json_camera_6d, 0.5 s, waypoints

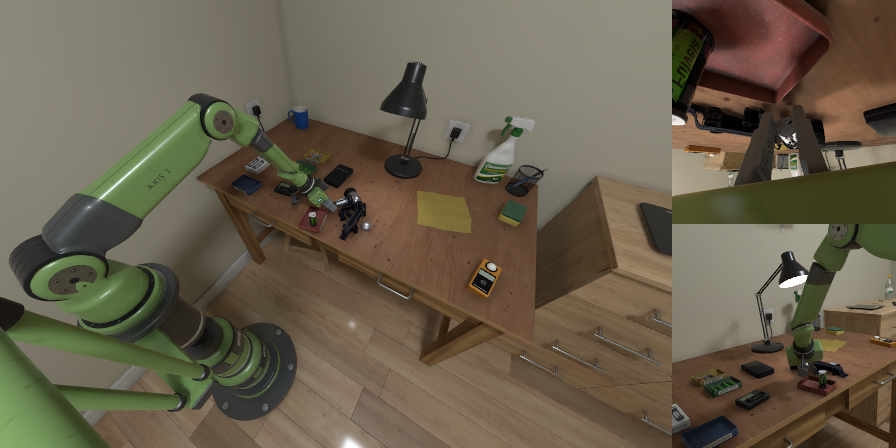R -9 -62 841, 58 44 69, -36 -62 70, 23. Camera 631, 0 -64 -77
{"arm": {"position": [-0.009, -0.062, 0.841], "rotation": [-0.732, 0.651, 0.202, -0.360, -0.621, 0.696], "gripper": 0.023}}

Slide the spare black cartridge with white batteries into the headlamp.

{"arm": {"position": [-0.007, -0.065, 0.838], "rotation": [-0.775, 0.617, 0.133, -0.372, -0.617, 0.694], "gripper": 0.000}}
